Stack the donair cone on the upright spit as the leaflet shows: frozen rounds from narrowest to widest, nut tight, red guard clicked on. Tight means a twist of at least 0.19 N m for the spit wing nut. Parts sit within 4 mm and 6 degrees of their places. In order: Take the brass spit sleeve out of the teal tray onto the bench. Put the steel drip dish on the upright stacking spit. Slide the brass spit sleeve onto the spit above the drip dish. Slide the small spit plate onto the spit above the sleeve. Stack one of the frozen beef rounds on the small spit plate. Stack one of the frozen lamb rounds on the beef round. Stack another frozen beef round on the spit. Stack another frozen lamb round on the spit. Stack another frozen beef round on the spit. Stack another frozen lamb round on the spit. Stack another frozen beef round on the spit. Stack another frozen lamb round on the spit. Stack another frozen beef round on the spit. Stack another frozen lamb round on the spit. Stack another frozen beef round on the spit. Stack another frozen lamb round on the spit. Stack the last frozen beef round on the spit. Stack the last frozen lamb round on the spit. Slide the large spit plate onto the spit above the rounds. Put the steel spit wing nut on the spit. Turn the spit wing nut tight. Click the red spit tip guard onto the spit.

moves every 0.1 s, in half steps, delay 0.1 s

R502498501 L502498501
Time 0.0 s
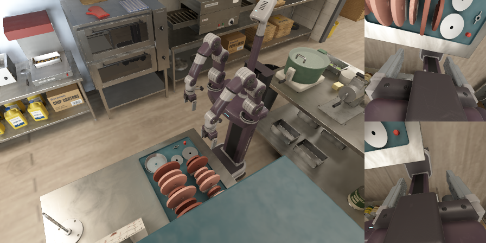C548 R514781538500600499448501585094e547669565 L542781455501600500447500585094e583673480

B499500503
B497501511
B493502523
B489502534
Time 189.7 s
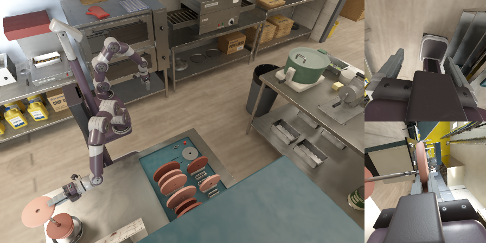C548 R343758346419501441500400499016e394712431 L423796611499600500550500414094e382688588

hold
R501512504496500501500
R501528506
R501534506
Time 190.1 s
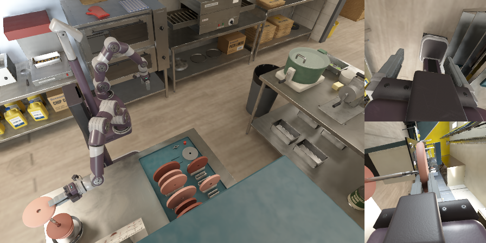C548 R343761346419500441500400501016e394714429 L423796611499600500550500414094e382688588

R501538504498500500500
R501554504
R501570504
R501584504
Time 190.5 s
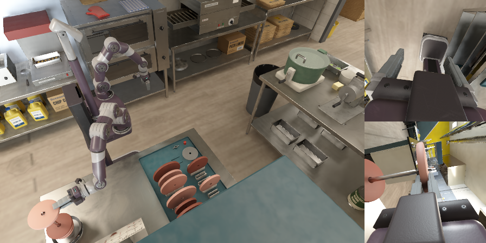C548 R343773346419500441500400501016e394722425 L423796611499600500550500414094e382688588

R499590504
R499590504
R501586506
R501572506503500495500
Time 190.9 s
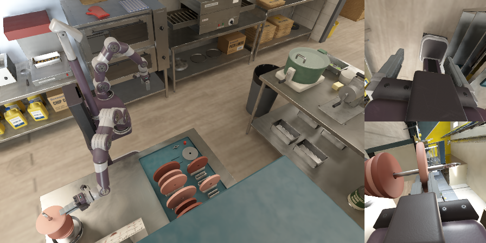C548 R343794346419499441500400501016e393738419 L423796611499600500550500414094e382688589

R501558504504500493500
R501546504506500492500
R501538506506500492500
R501520506503500495500
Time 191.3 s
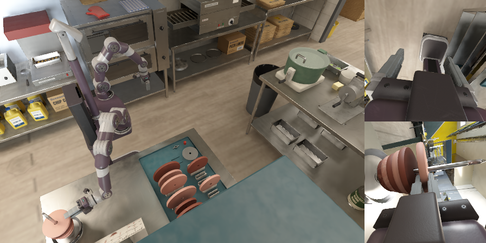C548 R343804346419506441495400497016e393743418 L423796611499600500550500414094e382688589

hold
R501496506
hold
R501496506500502500510
R501496506500502500506
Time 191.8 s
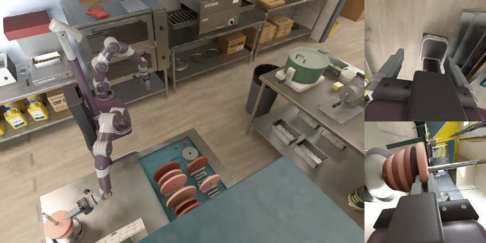C548 R343806346420508441493400496018e393745418 L423796611499600500550500414094e382688589

hold
hold
R503496503
R518496514
